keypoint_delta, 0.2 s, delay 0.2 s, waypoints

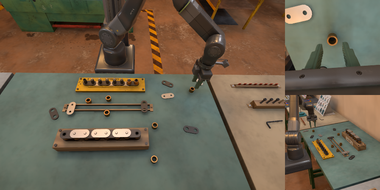R 313 557 504, 0 100 0, 3 0 -100, 39. Base. Camera 626, 4 80 60, 100 -5 0

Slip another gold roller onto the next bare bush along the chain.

R498504502500500500500500500 B500500500
